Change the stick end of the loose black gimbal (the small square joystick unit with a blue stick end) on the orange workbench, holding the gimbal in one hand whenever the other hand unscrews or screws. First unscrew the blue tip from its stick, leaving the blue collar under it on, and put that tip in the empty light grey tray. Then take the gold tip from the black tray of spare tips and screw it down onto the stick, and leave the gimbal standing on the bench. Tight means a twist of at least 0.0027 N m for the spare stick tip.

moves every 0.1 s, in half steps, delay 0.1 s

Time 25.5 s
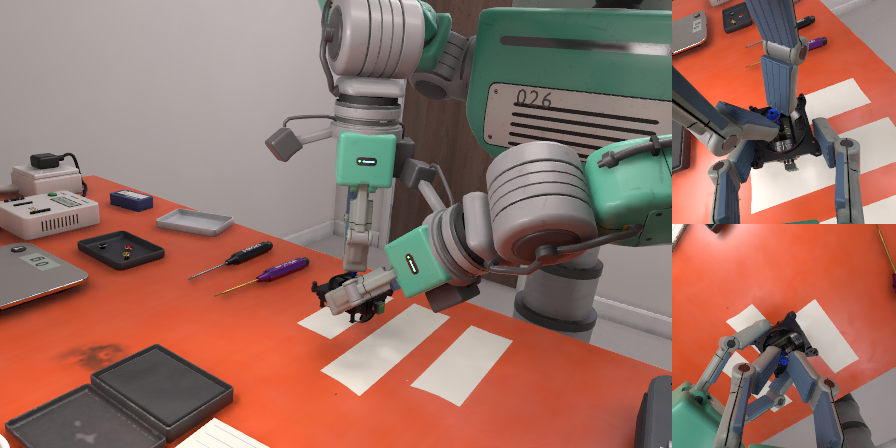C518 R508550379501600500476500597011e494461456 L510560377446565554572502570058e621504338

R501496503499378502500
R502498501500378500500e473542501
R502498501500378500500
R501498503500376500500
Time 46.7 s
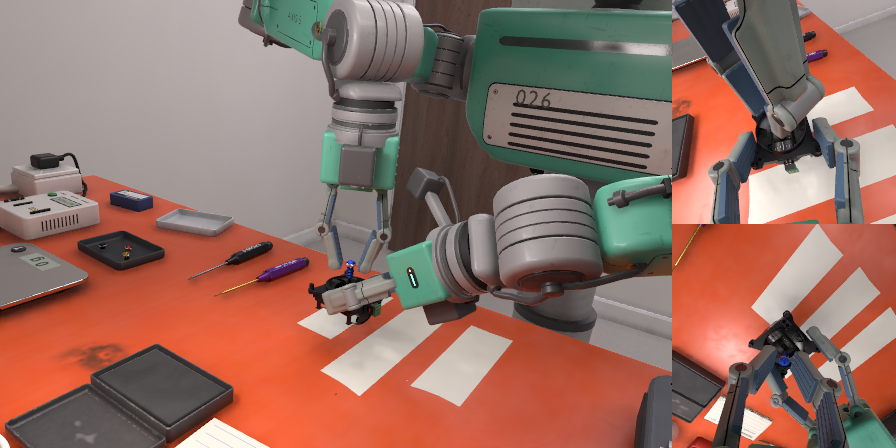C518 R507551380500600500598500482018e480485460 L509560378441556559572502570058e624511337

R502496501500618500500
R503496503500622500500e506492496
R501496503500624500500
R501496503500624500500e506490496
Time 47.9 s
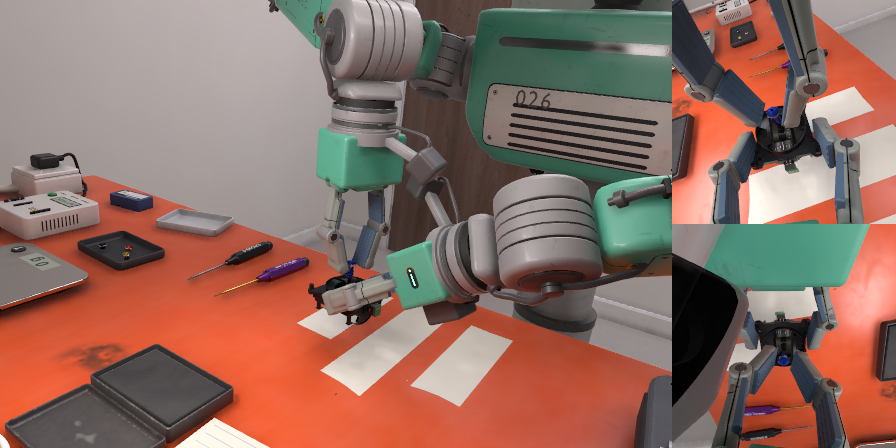C518 R507551380500600500405500468018e485473458 L509560378441556559572502570058e624511337

R501496503499622502500
R501496503500622500500e517482492
R502496501498624499500
R502498501500624500500e520482490
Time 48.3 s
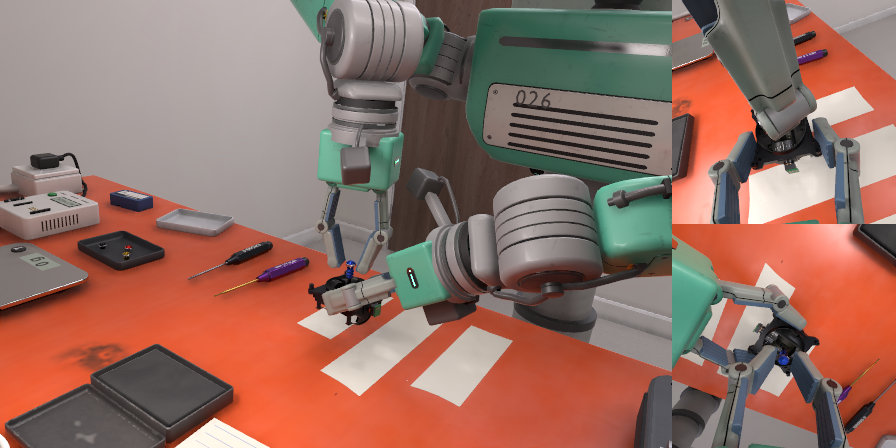C518 R507551380500600500416500554018e489467458 L509560378441556559572502570058e624511337

R501496503500624500500
R501496503500622500500e525478489
R504496502500622500500
R502496501500616500500e527480488
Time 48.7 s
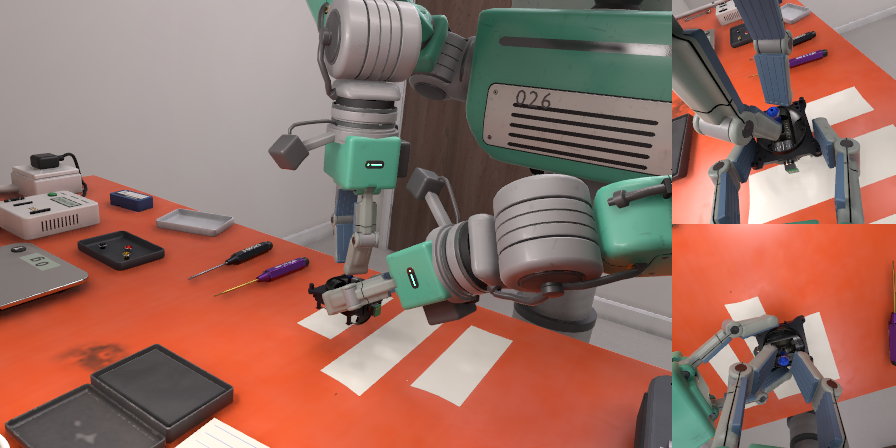C518 R507551380500600500489500599018e495461456 L509560378441556559572502570058e624511337

R501496503499574502500
R501498503499528502500
hold
hold
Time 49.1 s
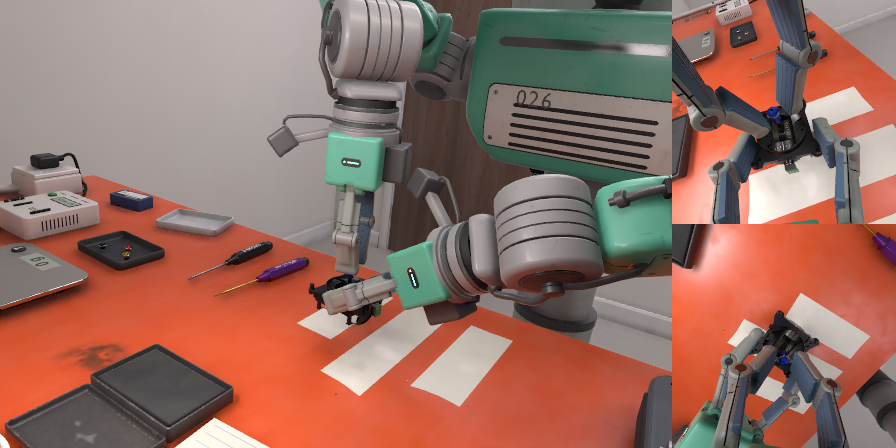C518 R507551380499600500533500594018e497458455 L509560378441556559572502570058e624511337

R501496503500498500491
hold
hold
hold
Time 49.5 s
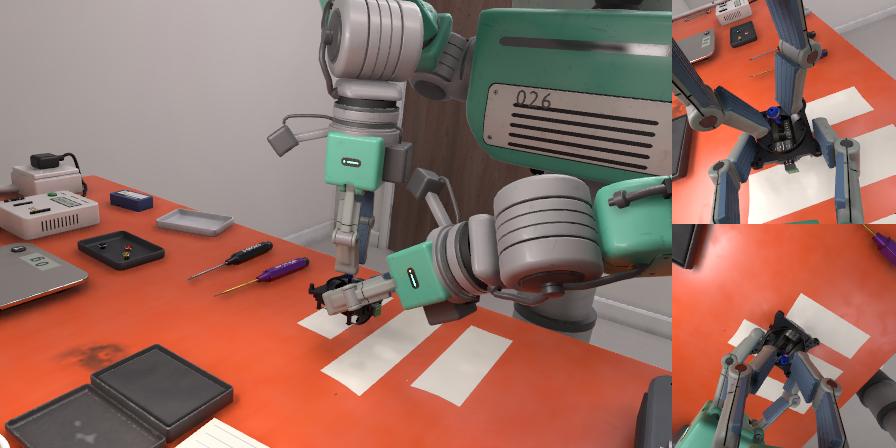C518 R507551380499600500532500595011e497458455 L509560378441556559572502570058e624511337

R501498503498492499500
R501498503500452500500
R501498503500406500497e471534502
R501498503500382500500
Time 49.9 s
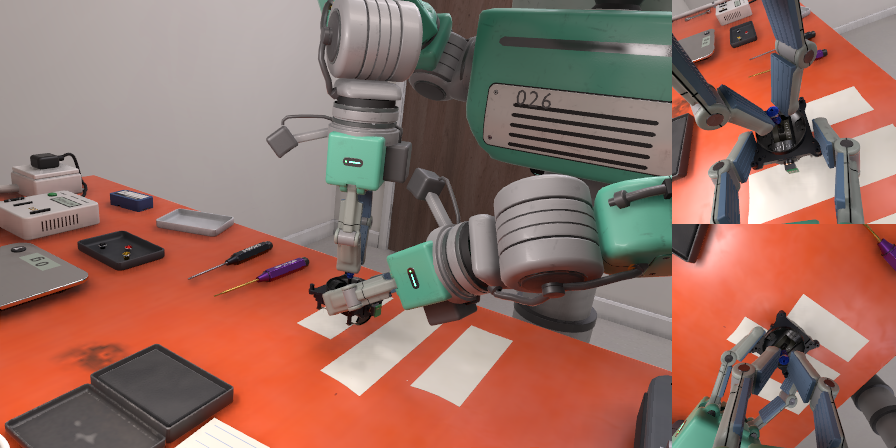C518 R507551380499600500510500600011e494461456 L509560378441556559572502570058e624511337

R499498502500378500500e468542503
R501498503502376501500
R501496503502376501500e478538501
R501496503500376500500
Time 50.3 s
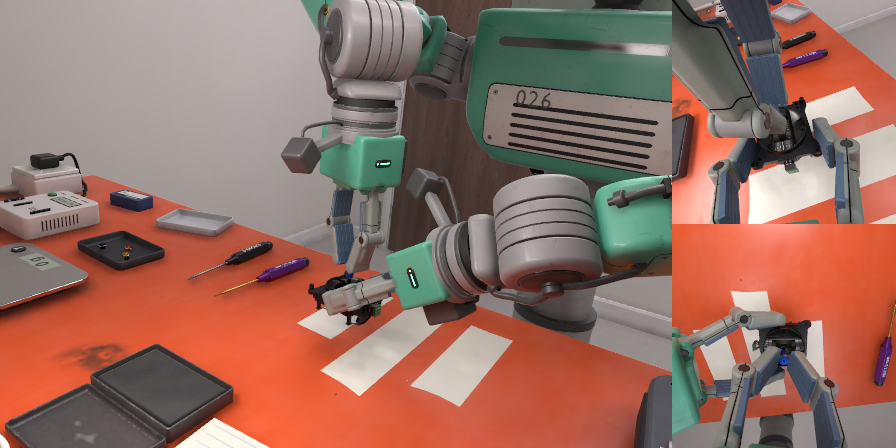C518 R507551380500600500429500570011e489467458 L509560378441556559572502570058e624511337

R501498503500378500500e479536501
R501498503500376500500
R501498503500376500500e486532498
R502496501500376500500
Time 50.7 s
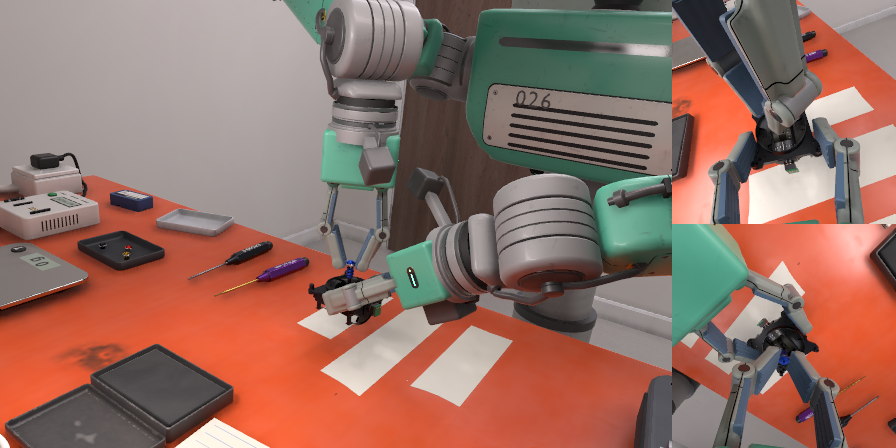C518 R507551380500600500401500488011e485473459 L509560378441556559572502570058e624511337

R502498501500378500500e488530497
R502496501500376500500
R501498503499376502500e490530498
R501498503499376502500
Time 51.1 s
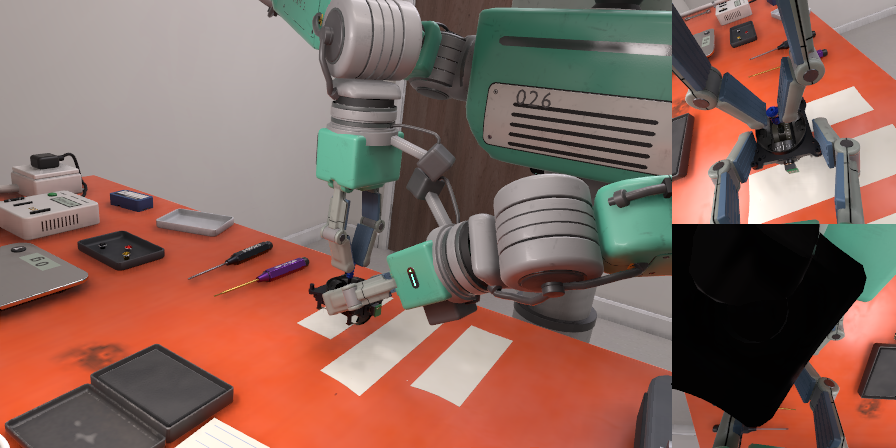C518 R507551380500600500447500415011e482478459 L509560378441556559572502570058e624511337

R501498503500376500500e493528497
R502496501500378500500
R501498503500378500500e493528497
R501496503500376500500
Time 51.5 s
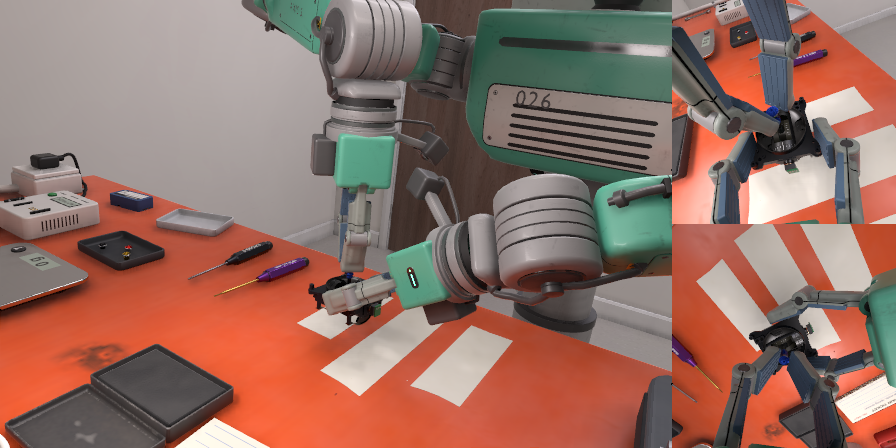C518 R507551380500600500533500406011e481482460 L509560378441556559572502570058e624511337

R501498503500376500500e495524496
R502498501499376502500
R501498503499384502507e497520497
R503496503500426500500
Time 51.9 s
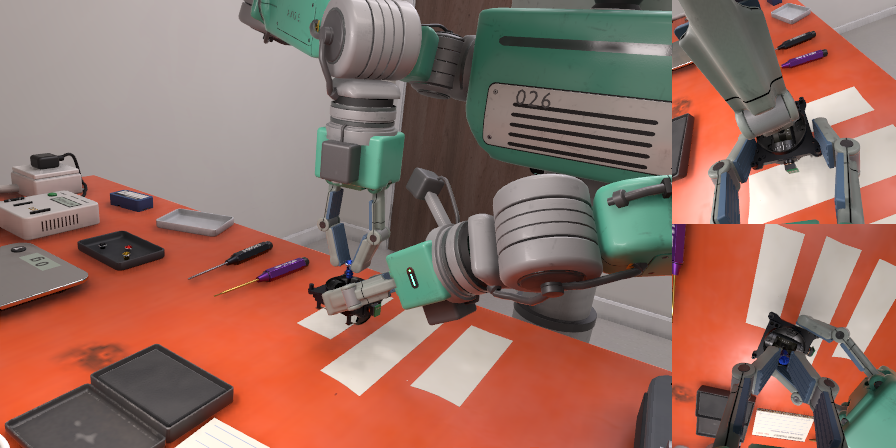C518 R507551380500600500594500466011e480485460 L509560378441556559572502570058e624511337

R501496503500472500500
R502496501
hold
hold
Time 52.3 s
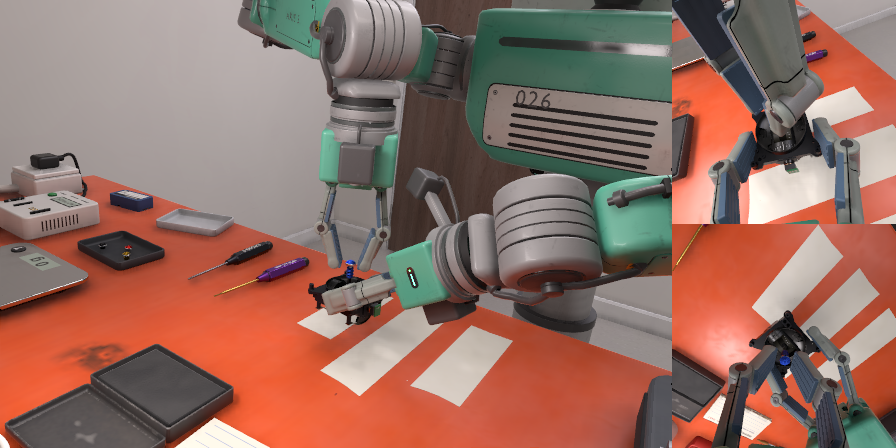C518 R507551380500600500599500488018e479486460 L509560378441556559572502570058e624511337

R502498501500508500500
R501498503500550500500
R501496503500596500500e504494495
R502496501500618500500
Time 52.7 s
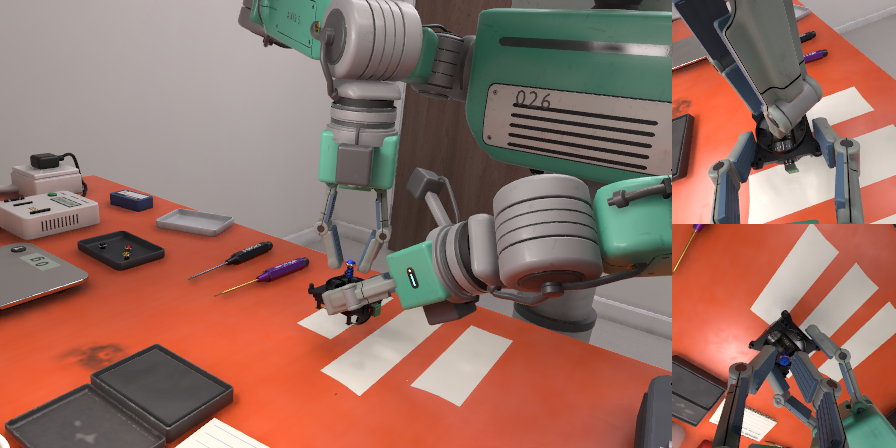C518 R507551380500600500594500465018e480484460 L509560378441556559572502570058e624511337

R504498502500622500500e507492494
R504496502500622500500
R501496503500624500500e506490496
R501494503500624500500
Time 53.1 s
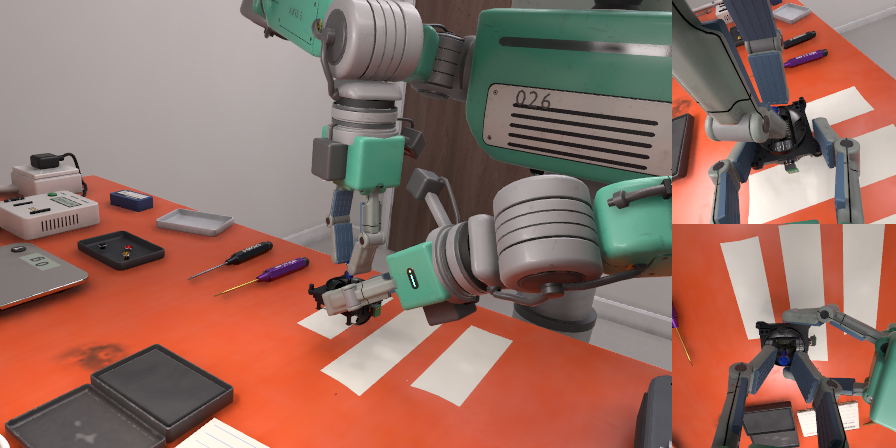C518 R507551380500600500532500405018e481481460 L509560378441556559572502570058e624511337

R501498503500624500500e509486495
R502496501500624500500
R502498501500624500500e510488493
R502496501500624500500
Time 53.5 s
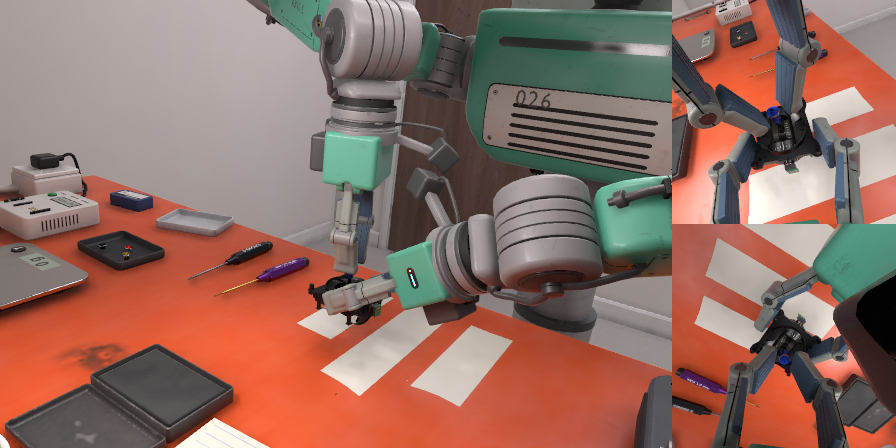C518 R507551380500600500446500416018e483477459 L509560378441556559572502570058e624511337

R501498503500622500500e511484494
R501496503500624500500
R501496503500624500500e514482493
R502496501500624500500
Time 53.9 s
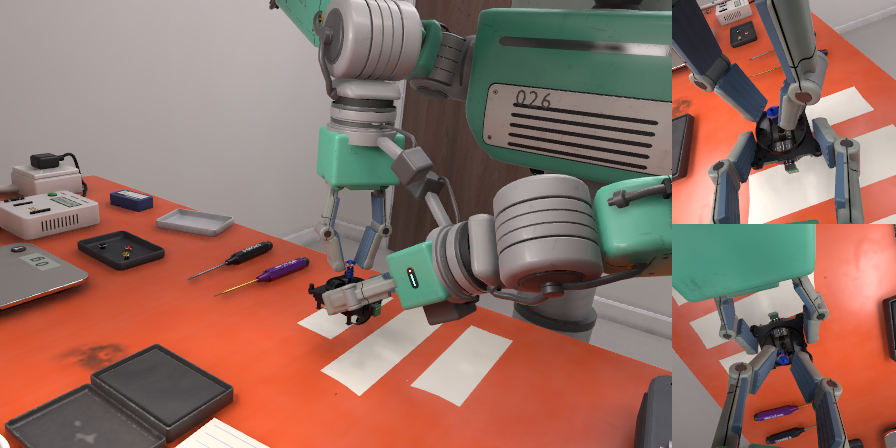C518 R507551380500600500401500490018e486472459 L509560378441556559572502570058e624511337

R502498501500624500500e517482492
R502496501500624500500
R503496503500624500500e519480491
R501496503500624500500
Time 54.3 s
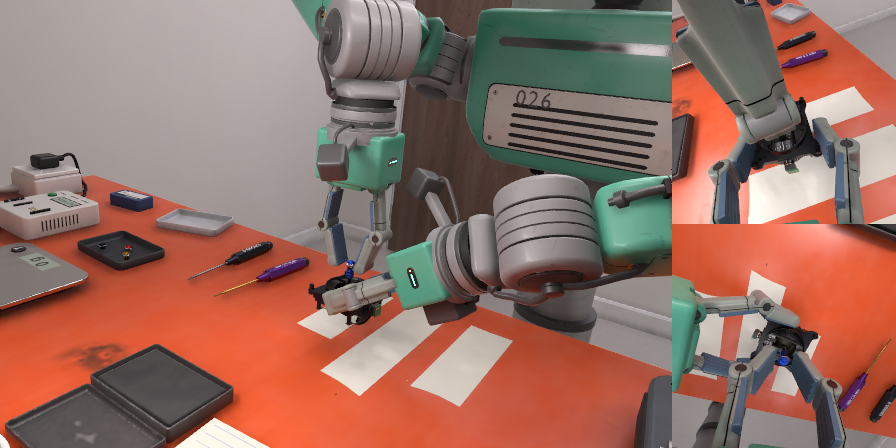C518 R507551380500600500430500571018e490466458 L509560378441556559572502570058e624511337

R501496503500622500500e522480490
R502496501500622500500
R502496501500614500500e526482488
R501496503500574500500
